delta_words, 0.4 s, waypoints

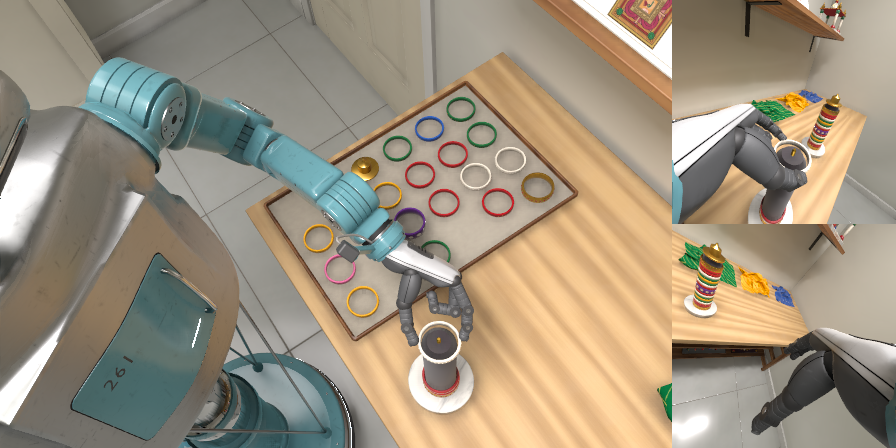R -98 814 -210, 0 100 0, 97 0 -24, 96, tips 15 -12 123, 21 106 124, 4 106 125. L 7 882 285, 3 60 -80, -100 0 -4, 36, tips 16 -12 125, 15 -81 125, 6 -44 66. Base. Camera 1119, -14 87 47, 99 15 0

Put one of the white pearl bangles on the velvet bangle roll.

R right 0 L down 114 tipaway 0 close 14t500494500i501506499m500500500
